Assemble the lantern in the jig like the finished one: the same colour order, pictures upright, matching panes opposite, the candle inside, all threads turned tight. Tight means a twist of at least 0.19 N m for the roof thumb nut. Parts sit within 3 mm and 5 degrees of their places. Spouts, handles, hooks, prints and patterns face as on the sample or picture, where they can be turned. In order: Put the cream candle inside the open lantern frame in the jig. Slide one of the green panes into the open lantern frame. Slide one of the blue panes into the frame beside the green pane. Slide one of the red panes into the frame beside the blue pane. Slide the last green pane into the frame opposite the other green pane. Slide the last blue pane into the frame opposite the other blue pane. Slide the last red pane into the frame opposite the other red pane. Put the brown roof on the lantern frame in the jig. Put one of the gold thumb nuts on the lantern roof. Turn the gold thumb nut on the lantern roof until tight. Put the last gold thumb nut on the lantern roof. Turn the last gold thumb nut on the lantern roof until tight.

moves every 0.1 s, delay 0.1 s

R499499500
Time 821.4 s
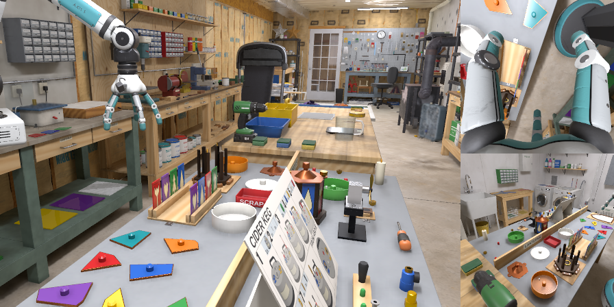C515 R423554543500600500439500579158t500410647i585472647m553573647r447573647l415472647e335441541

Ri502499499l498499499
Ri510497495l490497495
Ri519494489l481494489
Ri518494489l482494489
Ri516495489l484495489
Ri512496490l488496490
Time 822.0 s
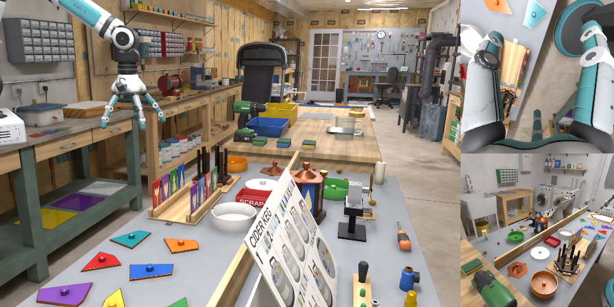C515 R423554543500600500439500579158t500410647i602467637m553573647r447573647l398467637e335441541

hold
Ri505499496l495499496
Ri502500499l498500499
Ri501500500l499500500 B501500499
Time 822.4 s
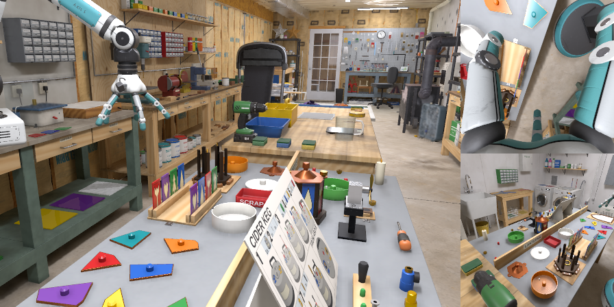C515 R423554543500600500439500579158t500410647i612464629m553573647r447573647l388464629e335441541

B504502497
B508504494
B512505491
B516506489
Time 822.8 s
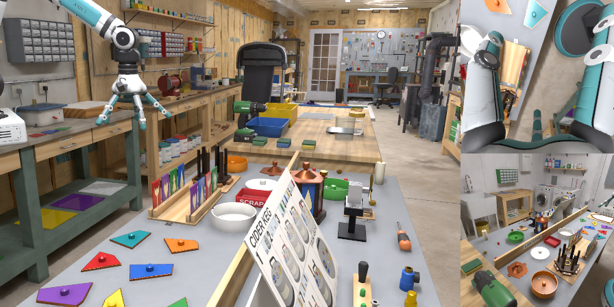C515 R424553544500600500440500580158t500410647i613464629m553573647r447573647l387464629e336441543

B520508486
B523510483
B526511480
B530512478
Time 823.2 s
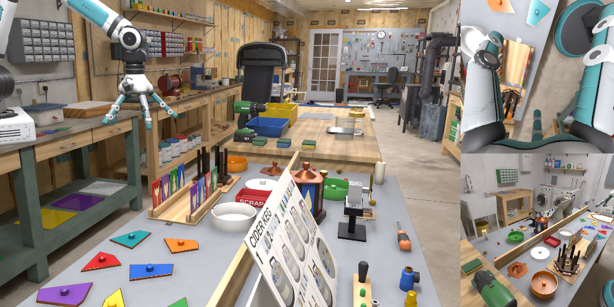C515 R430554546500600500444500583158t500410647i613464629m553573647r447573647l387464629e342441550

B534513475
B537514473
B539516471
B542517469
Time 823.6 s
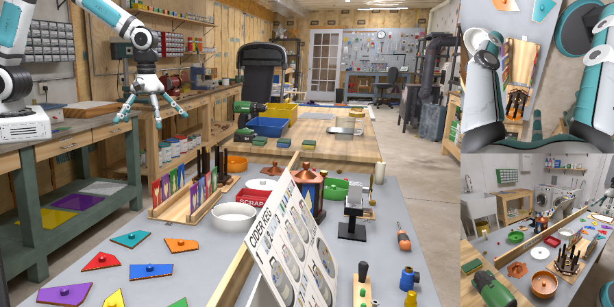C515 R438553549500600500450500586158t500410647i613464629m553573647r447573647l387464629e350441558

B545518467
B548518465
B550519464
B551520462
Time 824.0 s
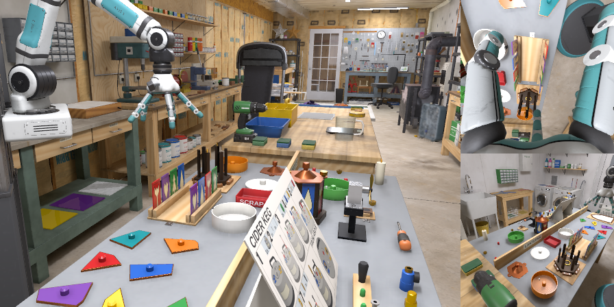C515 R452553553500600500460500592158t500410647i613464629m553573647r447573647l387464629e368441573

B553521461
B555521460
B556521459
R500500499 B556521458
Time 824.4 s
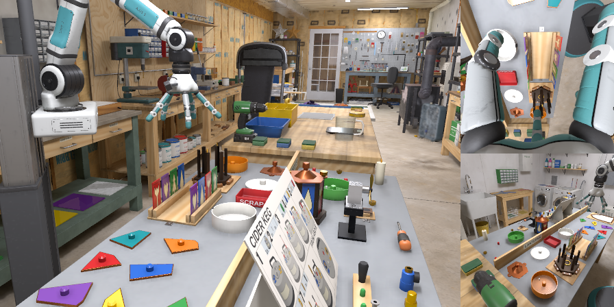C515 R465553555500600500470500595158t500410647i613464629m553573647r447573647l387464629e381441583

B557522458
B558522458
B558522458
B557522458
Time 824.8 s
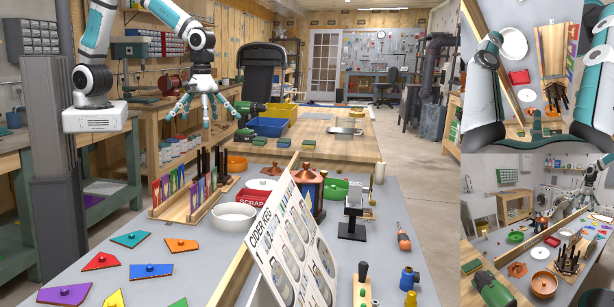C515 R484554555500600500484500599158t500410647i613464629m553573647r447573647l387464629e407441596

B557522458
B556522458
B555521459
B554521460
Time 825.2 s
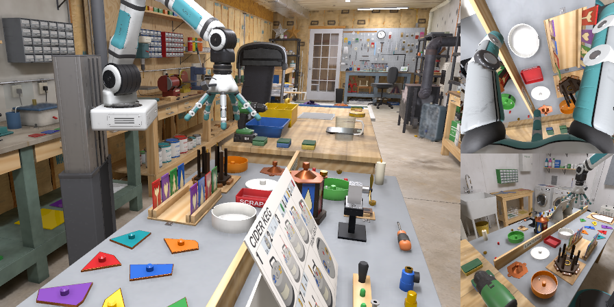C515 R498554553500600500495500600158t500410647i613464629m553573647r447573647l387464629e424441602

B553520462
B551520463
B549519464
B546518466
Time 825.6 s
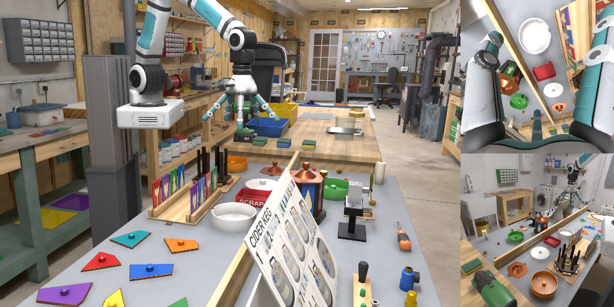C515 R513554550500600500507500600158t500410647i613464629m553573647r447573647l387464629e445441607

B544517468
B541516470
B538515472
B535514474
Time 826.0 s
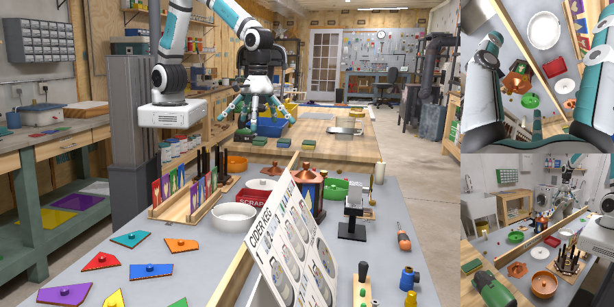C515 R526554545500600500518500598158t500410647i613464629m553573647r447573647l387464629e467441609

B532513476
B529512479
B525510481
B521509484
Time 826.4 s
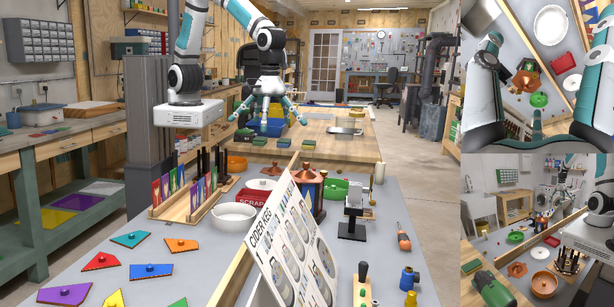C515 R533554542500600500524500597158t500410647i613464629m553573647r447573647l387464629e476441609

B518507487
B514506490
B510504492
B506503495
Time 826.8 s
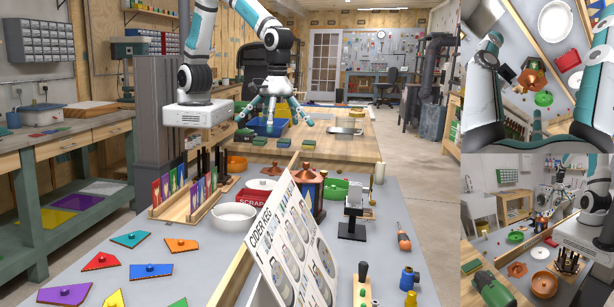C515 R538554539500600500529500596158t500410647i613464629m553573647r447573647l387464629e485441609

hold
hold
hold
hold
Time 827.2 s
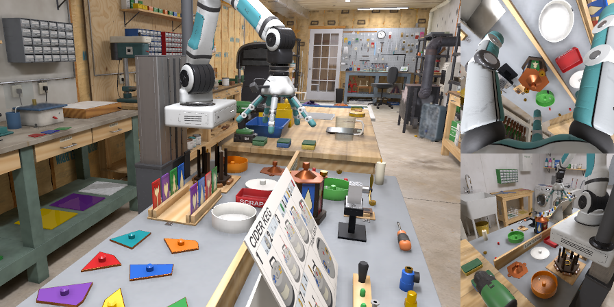C515 R538554539500600500529500596158t500410647i613464629m553573647r447573647l387464629e485441609

hold
hold
hold
R504501504500501500500t500502500m499499500r501499500
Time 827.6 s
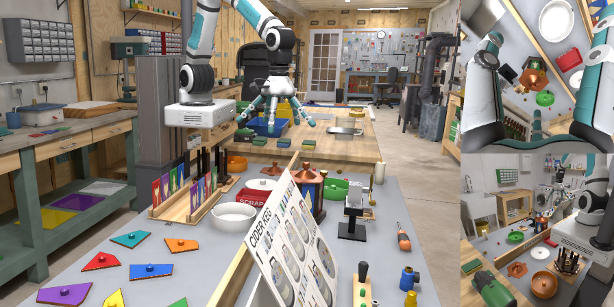C515 R539554538500600500529500596158t500410647i613464629m553573647r447573647l387464629e485441609

R511503510500502499500t500505500m497496500r503496500
R521507518501504498500t500508500m495493500r505493500
R530510525501506498500t500510500m494492500r506492500
R536513529501508498500t500510500m494491500r506491500
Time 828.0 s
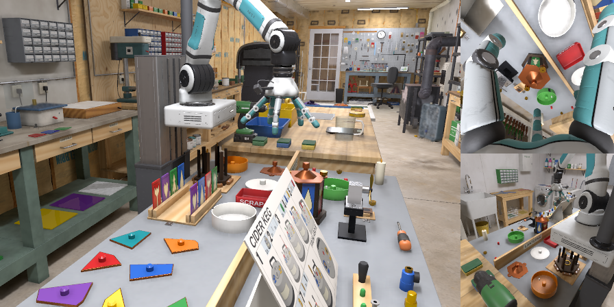C515 R544555543501600501532499595154t500415647i613464629m550569647r450569647l387464629e487441609

R540513532501508498500t500508500m494491500r506491500
R540513533501508498500t500506500m494491500r506491500
R540513532501508497500t500505500m494491500r506491500
R540513532502508497500t500506500m493491500r507491500
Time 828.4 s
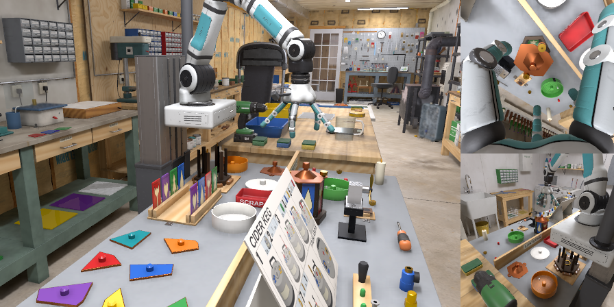C515 R563562558504600502545497589127t500427647i613464629m542557647r458557647l387464629e496443610

R540513532502508497500t500507500m493491500r507491500
R540514532502508497500t500508500m493491500r507491500
R540513532502508497500t500508500m493491500r507491500
R539513532502508497500t500508500m493491500r507491500
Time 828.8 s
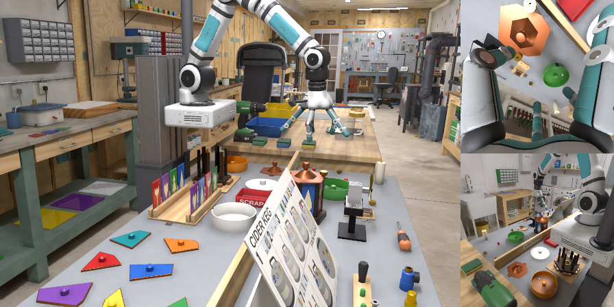C515 R579568571507600503554494584107t500434647i613464629m535548647r465548647l387464629e504446611

R539513532502508497500t500508500m493491500r507491500
R540513532502508497500t500508500m493490500r507490500
R540513531502508497500t500509500m493490500r507490500
R540513531502508498500t500510500m494491500r506491500
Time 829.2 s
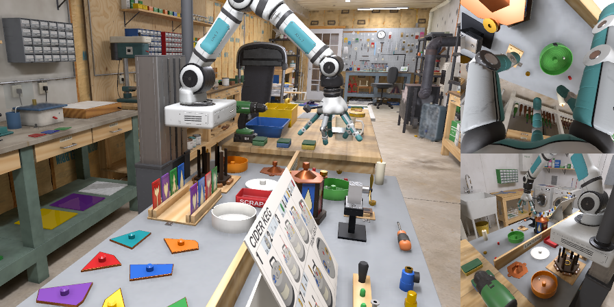C515 R597574585511599504564490576083t500444647i613464629m527537647r473537647l387464629e514451613

R539513532502508498500t500511500m497495500r503495500
R539513532502508497500t500511500m498497500r502497500
R539513531503508497500t500511500
R540513531503508497500t500504499m497496499r503496499
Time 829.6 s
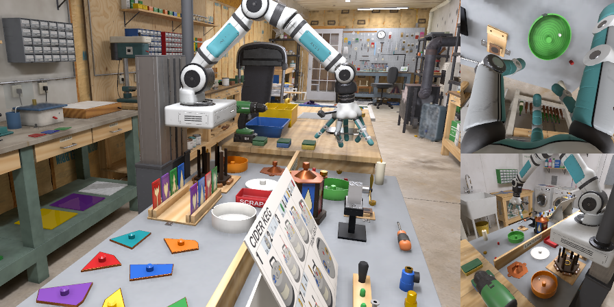C515 R616580600514599505573486567062t500456647i613464629m522529647r478529647l387464629e526459617

R540513531502508497500t500513495i498500502m492489495r508489495l502500502
R540513532502508498500t500503500i500499500m500500499r500500499l500499500
R539513531503508498500t500507499i499500501m498497499r502497499l501500501
R539513531503508497500t500497502i501500499m504506502r496506502l499500499
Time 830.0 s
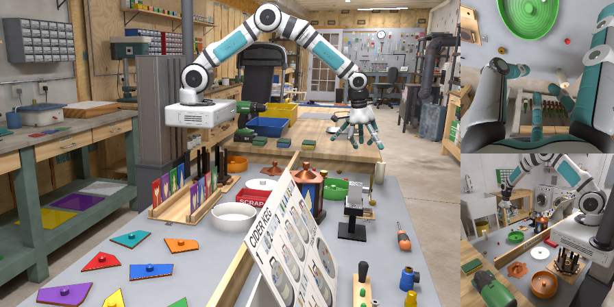C515 R634586614517598507580482557043t500468644i612464630m517523644r483523644l388464630e537470622

R540513531503508497500t500498501
R540513531503508497500
R538512530503508498500
R532510525502506498500i502499498l498499498
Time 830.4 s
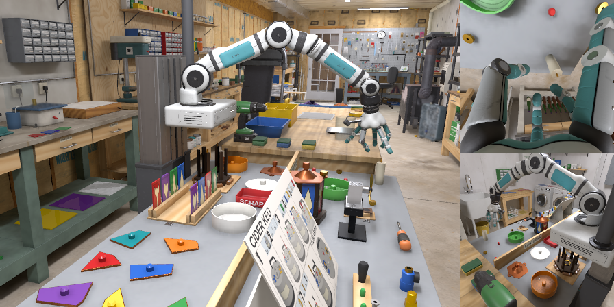C515 R654594630521597509587477544053t500465646i611464631m520528646r480528646l389464631e550490629

R525508519502505498500
R515504512
R507501506501501499500i501500499l499500499
R502499502
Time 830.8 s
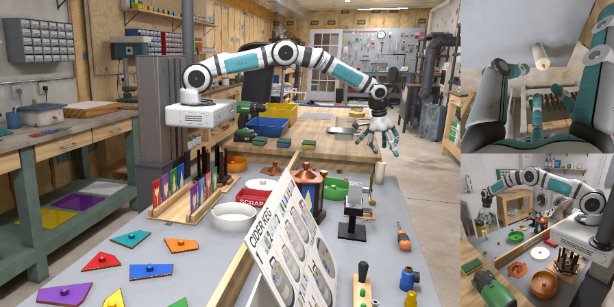C515 R664597638523597509589475538054t500465647i613463629m521528646r479528646l387463629e554501632

R500499500
hold
Ri502499498l498499498
hold
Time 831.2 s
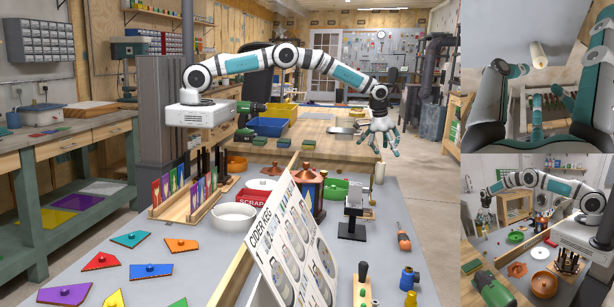C515 R665597639523597510589475538054t500465647i611464631m521528646r479528646l389464631e554502632

hold
R498498499i501500499l499500499
R497497498
hold
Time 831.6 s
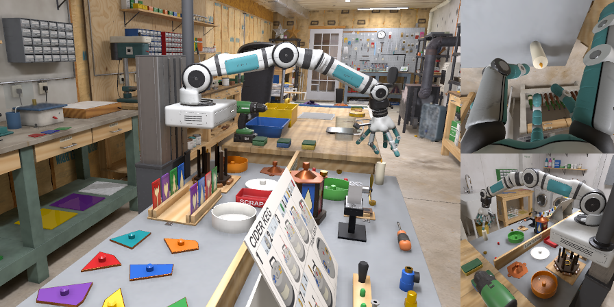C515 R665597638523597510589475538054t500465647i613463629m521528646r479528646l387463629e554502632

hold
hold
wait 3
R499503502
R500509506
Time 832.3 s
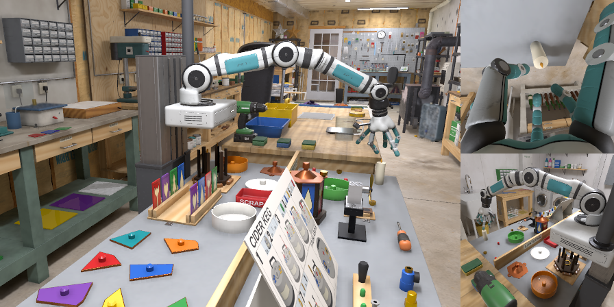C515 R665597638523597510589475538054t500465647i613463629m521528646r479528646l387463629e554501632

R501517509
R501523510500501499500
R500524508
R499521504
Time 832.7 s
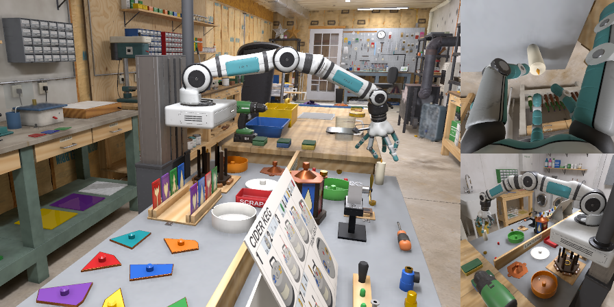C515 R665604642524597510589474537054t500465647i613463629m521528646r479528646l387463629e555507634

R499520501
R499518500t500502500m500499500r500499500
R498513499t500505500m498497500r502497500
R498507499
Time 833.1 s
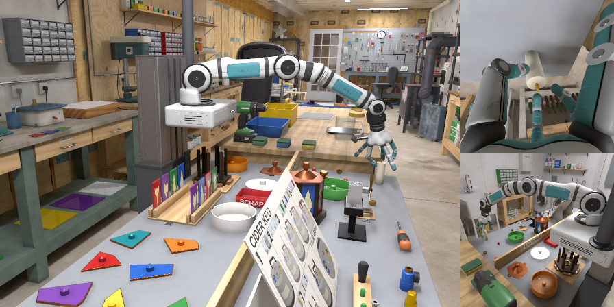C515 R666614643524597509589474537054t500465647i613463629m521528646r479528646l387463629e556514634

R499502499t500505500m497497500r503497500
Rt500505500m497497500r503497500
Rt500505500m497497500r503497500
Rt500505500m498496500r502497500
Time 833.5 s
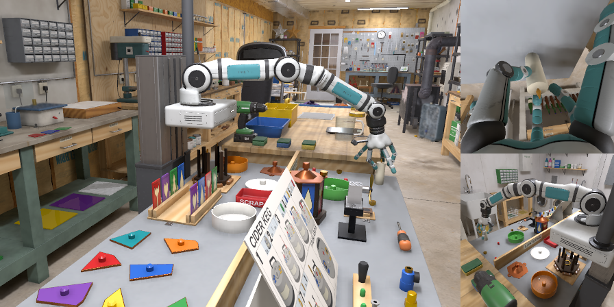C515 R666616643524597510589474537043t500473647i613463629m517525646r483525646l387463629e556516634

Rt500505500m498496500r502496500
Rt500505500m498496500r502496500
Rt500500499m497496500r501499500
Rt500503498i499500501m499498499r501498499l501500501
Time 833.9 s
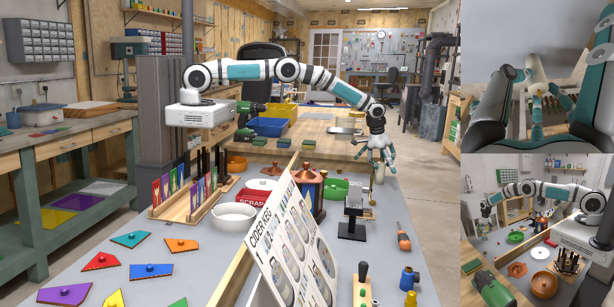C515 R666616643524597510589474537036t500475647i613463629m515521647r484522647l387463629e556516634

Rt500507496i496501504m497496497r503496497l504501504
Rt500510495i494502505m496495496r505494496l506502505
R498497499i494502506l506502506
R498492499t500508496i494502505l506502505
R498486500t500508497i494502505r504495498l506502505
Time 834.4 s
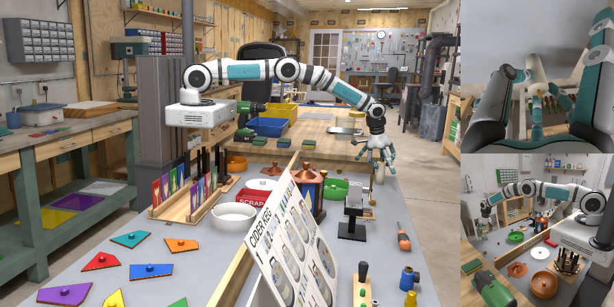C515 R666616643524597510589474537034t500477646i607465634m515521646r485521646l393465634e556515634

R499478500500499500500i494502505l506502505
R497472499500498500500i494502504l506502504
R489464495500497500500
R479461491500496500500
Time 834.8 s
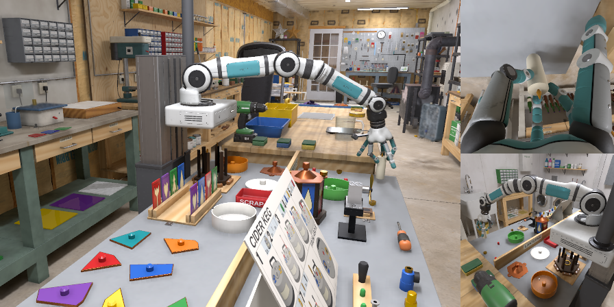C515 R666608643524597510589474539034t500477646i602467639m515521646r484521646l398467639e555509634

R469467487500496500500i496501503l504501503
R461478484500496501500i494502503l506502503
R457484482500496501500i495501503l505501503
R456485481500497501500i499500500l501500500
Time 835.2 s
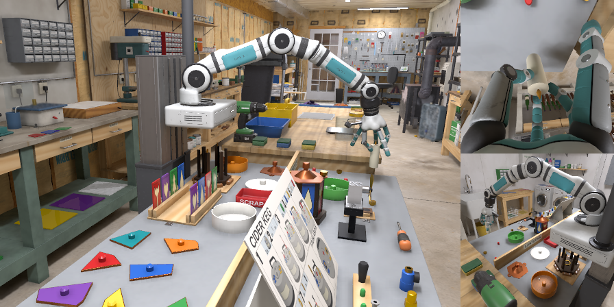C515 R653595638523597511586474544034t500477646i597469642m515521646r484522646l403468642e548486631

R455485482500497501500i498501501m496495498l502501501
R455485482500496500500
R456485482500496500500
R457486482500497501500
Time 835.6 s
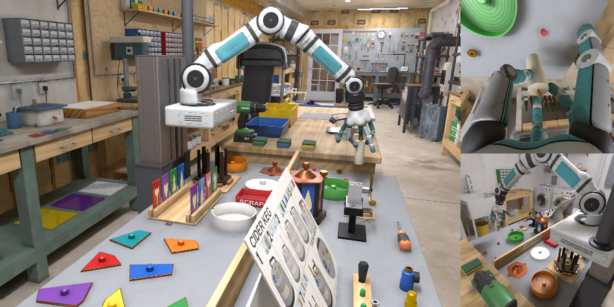C515 R632588629523597513583474549034t500477646i593470644m515521646r484522646l407470644e534465627

R464488485500497501500
R473491488i498500501l502500501
R483494493500499501500
R490496496
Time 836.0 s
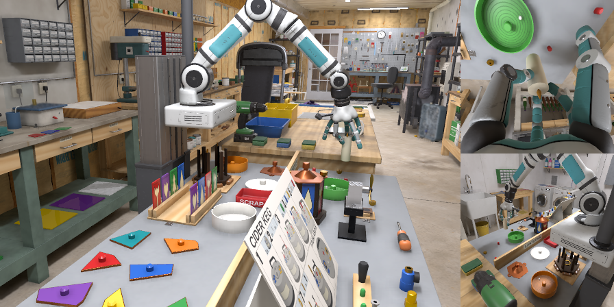C515 R619584623522597513582474552034t500477646i592470644m515521646r484522646l408470644e527458625

R495497498500499500500
hold
R499499499
R499499499
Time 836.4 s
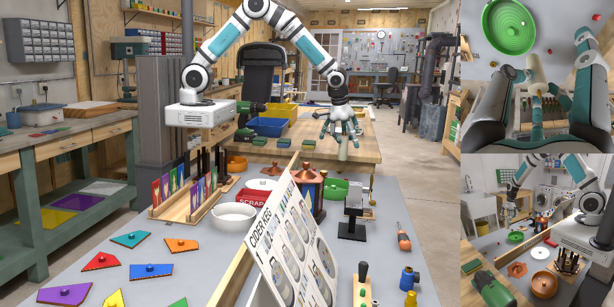C515 R617583622522597513581474553034t500477646i591470645m515521646r484522646l409470645e525457624

hold
B495501500
B487502500
B477503499
B467504499
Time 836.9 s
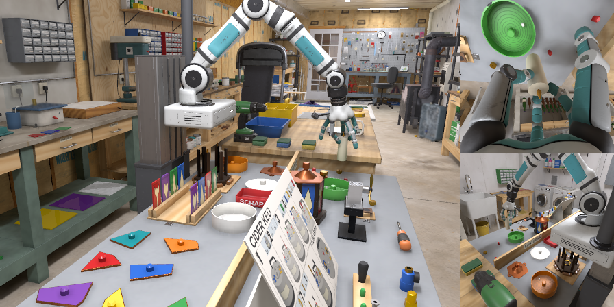C515 R614583624521597514581475553034t500477646i591470645m515521646r484522646l409470645e520457627

B457506499
B450507499
B444508499
B440509499
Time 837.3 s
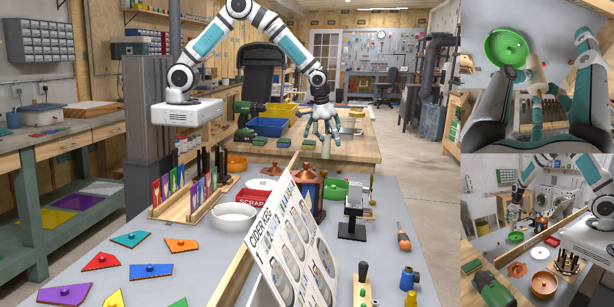C515 R598583630522597513581474552034t500477646i591470645m515521646r484522646l409470645e506457633

B436510499
B434510499
B434509498
B435509498
